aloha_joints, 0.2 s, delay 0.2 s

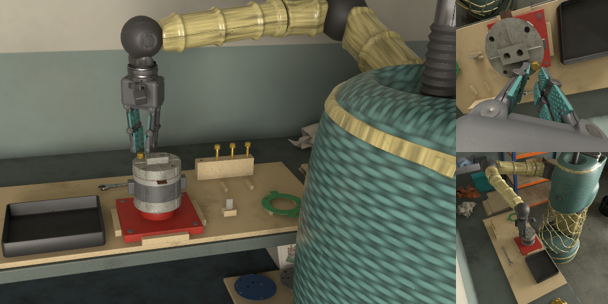R joints 109 31 79 105 105 85 -50, 693 -8 185, 1 0 -100, 84 54 1, 19. Torso joints 552. Base. Camera -247 658 642, 66 -65 -38, -69 -72 3
[1.907, 0.533, 1.385, 1.835, 1.841, 1.480, -0.881, 0.17, 0.552, 0.000, 0.000, 0.000]

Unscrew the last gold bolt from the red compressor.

[1.901, 0.533, 1.380, 1.836, 1.834, 1.473, -0.881, 0.06, 0.552, 0.000, 0.000, 0.000]
